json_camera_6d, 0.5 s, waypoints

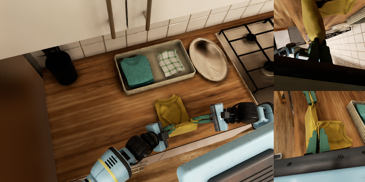R 264 130 944, -86 20 46, -22 -98 1, 4. L 151 162 927, 71 -23 67, -31 -95 0, 4. Base. Camera 1944, 1 -42 -91
{"right": {"position": [0.264, 0.130, 0.944], "rotation": [-0.453, 0.091, -0.887, -0.219, -0.976, 0.012], "gripper": 0.004}, "left": {"position": [0.151, 0.162, 0.927], "rotation": [-0.632, 0.210, 0.746, -0.314, -0.949, 0.001], "gripper": 0.004}, "base": [0.000, 0.000, 0.000]}

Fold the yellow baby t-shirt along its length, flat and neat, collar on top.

{"right": {"position": [0.265, 0.131, 0.943], "rotation": [-0.454, 0.090, -0.887, -0.218, -0.976, 0.012], "gripper": 0.002}, "left": {"position": [0.151, 0.163, 0.925], "rotation": [-0.633, 0.211, 0.745, -0.315, -0.949, 0.000], "gripper": 0.002}, "base": [0.036, 0.001, 0.000]}
